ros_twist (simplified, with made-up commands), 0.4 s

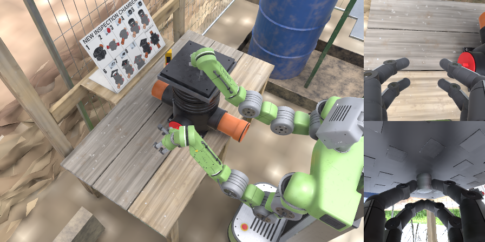R 718 -192 474, 43 -56 -71, 80 60 1, 16, tips 18 -16 145, 18 16 145, -18 4 146, -18 -4 145. L 663 201 310, 57 -8 -82, -3 -100 8, 45, tips 19 30 147, 18 -31 146, -18 -31 147, -18 31 147. Base. Camera 233 708 1474, 30 -46 -83, -84 -54 0

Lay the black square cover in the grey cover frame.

right_twist: {linear: {x: -0.001, y: 0.000, z: -0.041}, angular: {x: 0.00, y: 0.00, z: 0.00}}
right_gripper: {position: 0.001}
right_thumb: {thumb_x: 0.000, thumb_y: 0.000, thumb_z: 0.000}
right_index: {index_x: 0.000, index_y: 0.000, index_z: 0.000}
right_middle: {middle_x: 0.000, middle_y: 0.000, middle_z: 0.000}
right_ring: {ring_x: 0.000, ring_y: 0.000, ring_z: 0.000}
left_twist: {linear: {x: 0.000, y: 0.000, z: 0.000}, angular: {x: 0.00, y: 0.00, z: 0.00}}
left_gripper: {position: 0.046}
left_thumb: {thumb_x: 0.000, thumb_y: 0.000, thumb_z: 0.000}
left_index: {index_x: 0.000, index_y: 0.000, index_z: 0.000}
left_middle: {middle_x: 0.000, middle_y: 0.000, middle_z: 0.000}
left_ring: {ring_x: 0.000, ring_y: 0.000, ring_z: 0.000}
cmd_vel: {linear: {x: 0.000, y: 0.000}, angular: {z: 0.000}}
